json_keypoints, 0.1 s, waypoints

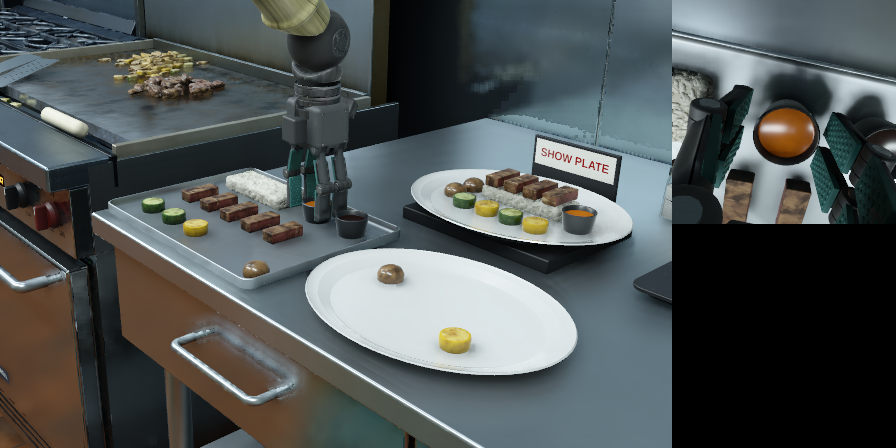R 950 -189 34, 0 1 -100, -4 -100 -1, 59. Camera 242 -1113 458, 58 72 -37, 78 -62 2
{"arm": {"points": [949.8, -190.0, 153.8, 951.9, -149.9, 34.1, 948.4, -228.5, 33.5]}}

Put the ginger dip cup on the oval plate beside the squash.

{"arm": {"points": [949.9, -189.9, 154.0, 951.7, -157.9, 34.2, 948.9, -220.4, 33.7]}}
